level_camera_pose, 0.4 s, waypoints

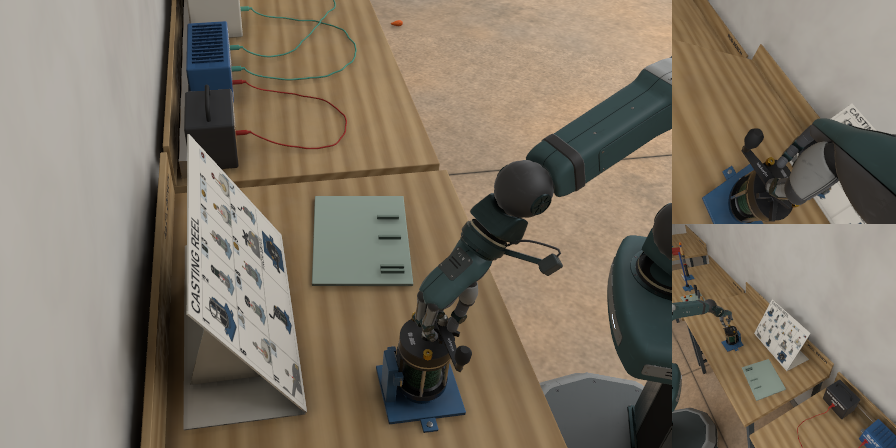R 154 791 666, 0 100 0, -89 0 -46, 10, tips 15 28 125, 16 62 125, 6 44 74. Base. Camera 969, 0 66 75, 100 0 0
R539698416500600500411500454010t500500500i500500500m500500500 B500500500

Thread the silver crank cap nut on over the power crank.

R544697428500600500408500460007t501504500i499501500m500500499 B500500501
